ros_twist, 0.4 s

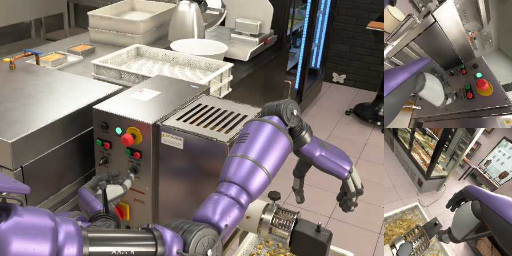R 1017 -649 954, 7 -2 -100, 53 -85 5, 100, tips 26 19 218, 37 145 220, 7 145 219, -22 146 213, -48 149 191. L 745 -71 937, 99 11 1, 10 -95 29, 28, tips 26 -55 217, 37 -110 219, 7 -109 219, -22 -110 213, -48 -113 191. Camera -240 -968 1763, 76 49 -43, 56 -83 4

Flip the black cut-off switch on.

right_twist: {linear: {x: 0.000, y: 0.000, z: 0.000}, angular: {x: 0.00, y: 0.00, z: 0.00}}
right_gripper: {position: 0.100}
right_thumb: {thumb_x: 0.000, thumb_y: 0.000, thumb_z: 0.000}
right_index: {index_x: 0.000, index_y: 0.000, index_z: 0.000}
right_middle: {middle_x: 0.000, middle_y: 0.000, middle_z: 0.000}
right_ring: {ring_x: 0.000, ring_y: 0.000, ring_z: 0.000}
right_little: {little_x: 0.000, little_y: 0.000, little_z: 0.000}
left_twist: {linear: {x: 0.074, y: -0.004, z: 0.000}, angular: {x: -0.52, y: -0.08, z: -0.05}}
left_gripper: {position: 0.015}
left_thumb: {thumb_x: 0.000, thumb_y: -0.007, thumb_z: 0.000}
left_index: {index_x: 0.000, index_y: 0.012, index_z: 0.000}
left_middle: {middle_x: 0.000, middle_y: 0.014, middle_z: 0.001}
left_ring: {ring_x: 0.000, ring_y: 0.012, ring_z: 0.000}
left_little: {little_x: 0.000, little_y: 0.015, little_z: 0.000}
